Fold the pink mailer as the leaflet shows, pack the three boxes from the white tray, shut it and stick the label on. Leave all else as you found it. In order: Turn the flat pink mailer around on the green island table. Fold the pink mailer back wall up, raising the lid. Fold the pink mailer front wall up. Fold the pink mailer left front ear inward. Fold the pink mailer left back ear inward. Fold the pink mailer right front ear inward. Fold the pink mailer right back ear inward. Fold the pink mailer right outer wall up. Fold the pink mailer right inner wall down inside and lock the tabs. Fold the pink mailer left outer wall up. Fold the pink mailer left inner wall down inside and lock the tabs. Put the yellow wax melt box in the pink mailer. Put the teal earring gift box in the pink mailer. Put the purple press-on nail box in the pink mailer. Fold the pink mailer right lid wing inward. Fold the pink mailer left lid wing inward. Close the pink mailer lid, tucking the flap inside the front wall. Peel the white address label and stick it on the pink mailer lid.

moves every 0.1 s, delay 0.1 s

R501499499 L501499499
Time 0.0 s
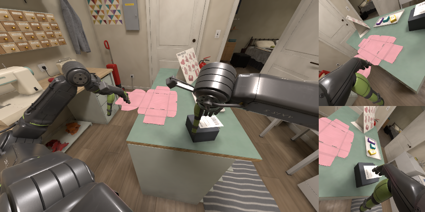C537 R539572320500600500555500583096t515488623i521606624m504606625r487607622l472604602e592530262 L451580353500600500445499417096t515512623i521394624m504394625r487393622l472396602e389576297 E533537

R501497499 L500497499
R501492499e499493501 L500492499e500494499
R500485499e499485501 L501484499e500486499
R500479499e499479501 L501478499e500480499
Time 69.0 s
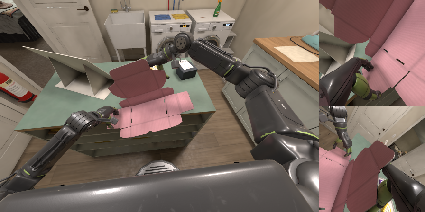C555 R492592362486598512402484512096t515463606i521630607m504630608r487631605l469625583e581564315 L436634318501600501497501400070t515496624i524411625m506412625r490460566l479461559e387604237 E494555

R499501503500500500500
Rt499501500
R499501502t498501500 Lt500500501
Rt499501500 Lm501483502
R499500501500500500500t501500500
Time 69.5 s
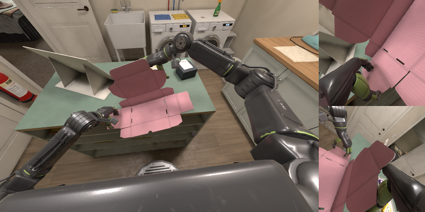C555 R491592362486598512402484512096t513464606i521630607m504630608r487631605l469625583e581565315 L436634318501600501497501400070t515496624i524411625m506412625r490460566l479461559e387604237 E494555

hold
R500500497t502500500
R502498491500500501500 Lt499500500
R505496480499499501500 Lm501482501
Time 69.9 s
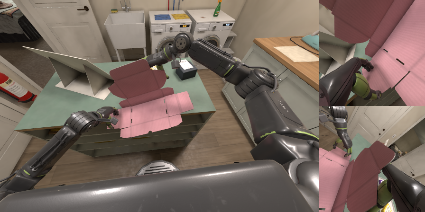C555 R492592359485598512402483512096t515464606i521630607m504630608r487631605l469625583e582565314 L437634318501600501497501400070t515496625i524411625m506411625r490460566l479461559e387604237 E494555

R507495469499499502500 Lt499500499
R507496462498498502500e524499489
R507498459498497502500t501499500
R508502458498496502500
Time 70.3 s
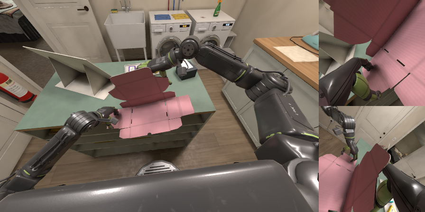C555 R495590342481598509402480508096t514464607i521630607m504630608r487631605l469625583e592565310 L437634318501600501497501400072t514496624i524411625m507408625r490460566l479461559e386604237 E494555

R508507459497496502500
R509511460497496502500 Lm500487502
R510514461498496502500t500500499 Lt501500501
R511518463498496502500 Lm499491503
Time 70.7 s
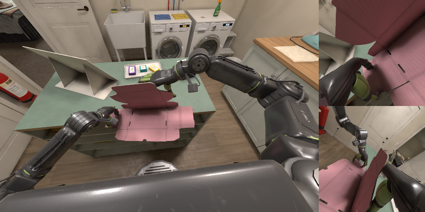C555 R499595325478597506403478503096t514463606i521630607m504630608r487631605l469625583e601569302 L437634318501600501497501400073t514496624i524411625m507406625r490460566l479461559e386604237 E494555

R511520467497496502500
R510518474497496501500t503500500e516504484 Lm499493503
R507513483
R503508492499499500500t503500500 Lm499495502
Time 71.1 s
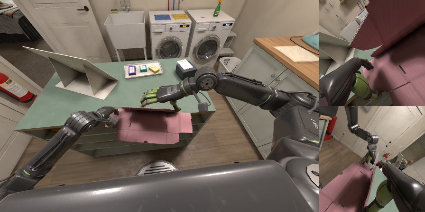C555 R503602313476597502403476499096t515463605i521630607m504630608r487631605l469625583e608571295 L437634318501600502497502400073t515496625i524411625m507406626r490460566l479461559e386604237 E494555

hold
Lm499496502
Rt502501501 Lm499497502
Lm499498502
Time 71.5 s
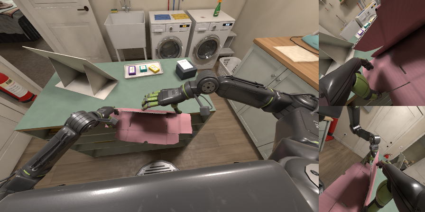C555 R503603312476597501403476499096t516463605i521630607m504630608r487631605l469625583e609571295 L437634318501600502497502400073t515496625i524411625m507406626r490460566l479461559e386604237 E494555

Rt501501501 Lm499499502
hold
R498500501 Lt500499499m498500502
Rt500501501 Lm498501502
R498500501
Lm499502502
Rt499501500
R499499502t499505505i500493507m500493507r500493506l502495506 L497513497t500500501m499503503
R501496505500501500500t499512510i500488510m500489510r500488510l503491510
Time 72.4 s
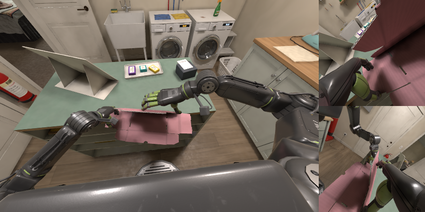C555 R503603312476597501403476499096t516464606i521630607m504630608r487631605l469625584e608571294 L437634319501600502496502400071t515495624i524411625m506408625r490460566l479461559e386604237 E494555

R505492510501502499500i500488510m500489510r500488510l502490510 Lm499503503
R509487516501503499500t500509507i501486510m500487509r500488509l501489510 Lm498504502
R513483521501504498500t501506504i501487508m500487508r500487508l500489509
R516481524502505498500t501505503i500485508m500487506r500487506l500490508
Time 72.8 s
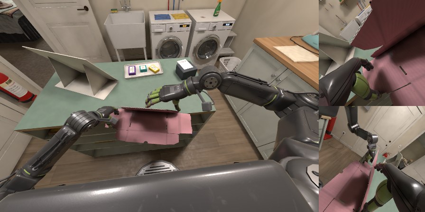C555 R508597319477597504403477503096t515476617i521614621m504613622r487614618l471611598e610568294 L437634319502600502496502400071t515496625i524411625m506408625r490460566l479461559e386604237 E494555

R518481526502505498500t500504502i500484505m500487503r500487503l501490506 Lm499505502
R518485528502505498500t500505503i500487503m500488501r500488501l501489506
R520489529501504498500t500507504i500491501m500487501r500487500l501493504 Lt500500499
R522493529501503498500t500508504i500488500m500487500r500487500 Lm498505502
